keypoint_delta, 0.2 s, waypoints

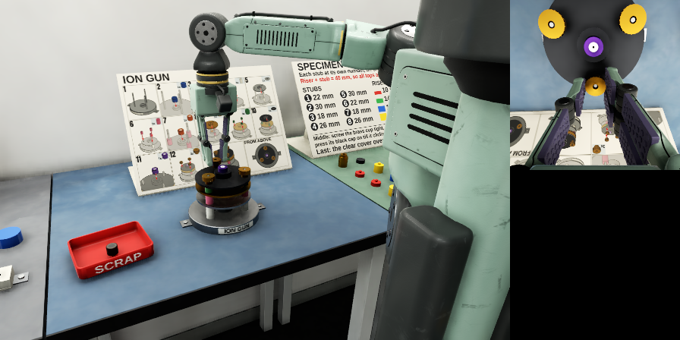R -83 290 742, 0 100 0, -92 0 -38, 22. Base. Camera 418, 0 40 92, 100 -1 0

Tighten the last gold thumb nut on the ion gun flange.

R500500500498500480502500520 B500500500
